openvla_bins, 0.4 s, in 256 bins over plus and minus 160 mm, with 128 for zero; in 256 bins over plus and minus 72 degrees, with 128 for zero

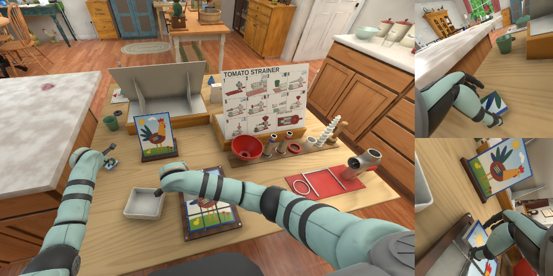R -81 156 674, 27 61 74, -23 -71 66, 31, tips 13 9 104, 13 69 105, 5 38 53. L -437 99 736, 17 40 90, 87 36 -33, 46, tips 13 1 104, 13 -79 105, 5 -36 62. Base. Camera 645, 1 -69 -72

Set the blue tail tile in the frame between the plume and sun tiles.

129 130 129 128 128 128 52 128 128 128 128 128 128 128 128 128 128 130 130 128 128 128 145 128 128 128 128 128 128 128 128 128 128 128 128
